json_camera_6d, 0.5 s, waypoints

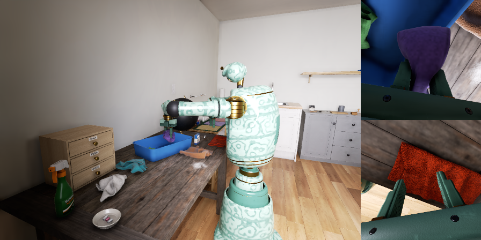R 273 47 1702, 1 98 20, -25 -19 95, 50. L -82 113 1402, 1 98 21, 95 5 -32, 24. Base. Camera 539, 0 -98 -19
{"right": {"position": [0.273, 0.047, 1.702], "rotation": [-0.969, 0.060, -0.239, -0.246, -0.187, 0.951], "gripper": 0.050}, "left": {"position": [-0.082, 0.113, 1.402], "rotation": [0.323, -0.198, 0.925, 0.946, 0.054, -0.318], "gripper": 0.024}, "base": [0.000, 0.000, 0.000]}

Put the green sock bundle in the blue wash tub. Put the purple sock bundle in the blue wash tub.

{"right": {"position": [0.273, 0.047, 1.702], "rotation": [-0.969, 0.060, -0.239, -0.246, -0.186, 0.951], "gripper": 0.050}, "left": {"position": [-0.177, 0.136, 1.415], "rotation": [0.689, -0.155, 0.708, 0.724, 0.172, -0.668], "gripper": 0.024}, "base": [0.000, 0.000, 0.000]}
